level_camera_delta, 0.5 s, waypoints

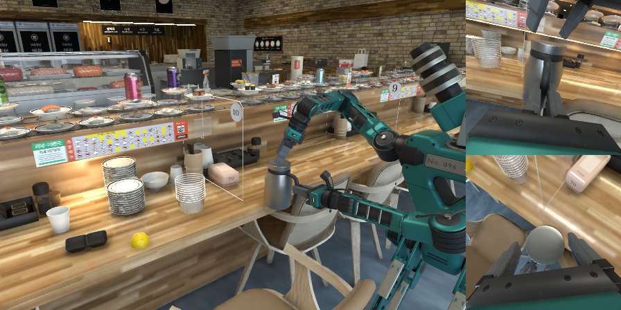R 175 396 1167, -43 90 8, 15 -2 99, 94. L 237 503 1096, -63 9 77, 77 0 63, 16. Camera 1325, 0 32 95, 100 1 0

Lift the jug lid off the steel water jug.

R500532501501500501500 L500500501500500500484
